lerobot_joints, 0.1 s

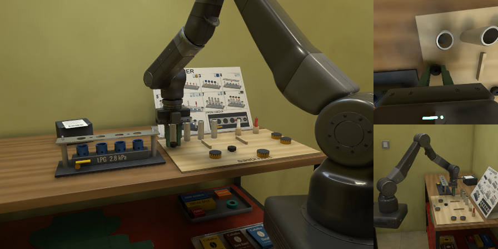R joints -42 51 75 0 54 27, 526 329 29, 0 0 -100, 25 -97 0, 27. Torso joints 435. Base. Camera -409 337 325, 97 -6 -24, -6 -100 -1
{"j1.pos": -41.7, "j2.pos": 51.0, "j3.pos": 74.8, "j4.pos": 0.1, "j5.pos": 54.1, "j6.pos": 27.4, "grip.pos": 24, "t1.pos": 435.4, "forward.pos": 0.0, "left.pos": 0.0, "turn_left.pos": 0.0}

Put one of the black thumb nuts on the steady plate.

{"j1.pos": -42.4, "j2.pos": 49.4, "j3.pos": 73.8, "j4.pos": 0.0, "j5.pos": 56.4, "j6.pos": 26.2, "grip.pos": 16, "t1.pos": 435.4, "forward.pos": 0.0, "left.pos": -0.1, "turn_left.pos": 0.0}
